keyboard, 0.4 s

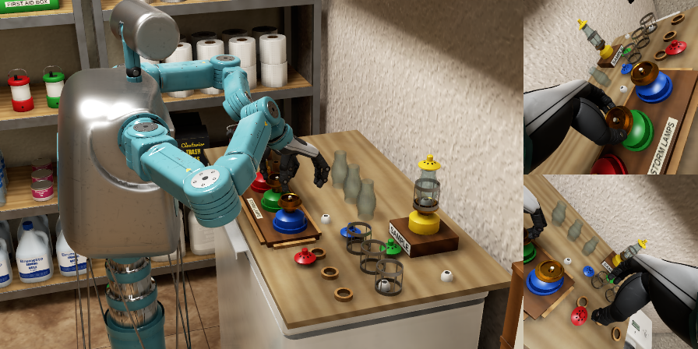R 79 737 1465, 0 100 0, 94 0 35, 68, tips 15 5 124, 21 88 125, 4 88 125. L 25 831 1699, 0 100 0, -98 0 22, 44, tips 15 -15 124, 21 -74 125, 4 -74 125. Base. Camera 957, -1 44 90, 100 2 0

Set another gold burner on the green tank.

L> f3 x14 thumb 0 4 1 index 0 -2 0 middle -1 -2 1
